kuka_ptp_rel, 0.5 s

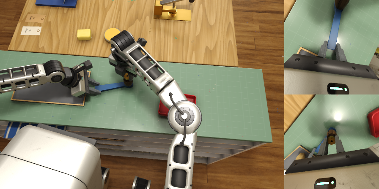R joints 104 -2 -97 54 -74 92 -110, 518 33 79, 0 0 -100, -26 -97 0, 23. L joints 114 54 -122 111 108 -43 -17, 461 150 17, 23 -47 -85, -90 -44 0, 27. Torso joints 353. Base. Camera 140 -127 843, 38 10 -92, 26 -97 0

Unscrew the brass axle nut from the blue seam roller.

R: PTP_REL {A1 0.03, A2 0.21, A3 0.66, A4 0.08, A5 -0.22, A6 0.32, A7 -6.46}
R: GRIP(0.0)
L: GRIP(0.2)
